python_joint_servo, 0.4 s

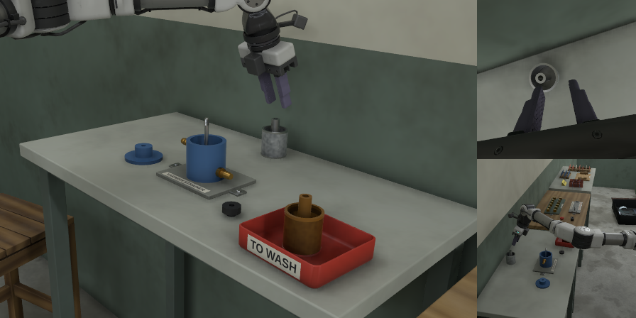R joints -54 98 90 68 94 75 -34, 914 242 992, 36 12 -93, 32 -95 0, 34. Torso joints 640. Camera 435 -712 1241, 36 87 -34, 93 -37 4
arm.servo_j([-0.944, 1.719, 1.570, 1.181, 1.643, 1.303, -0.585])
arm.gripper.move(0.034)
torso.move(0.640)

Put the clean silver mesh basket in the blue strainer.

arm.servo_j([-0.913, 1.700, 1.581, 1.056, 1.649, 1.286, -0.544])
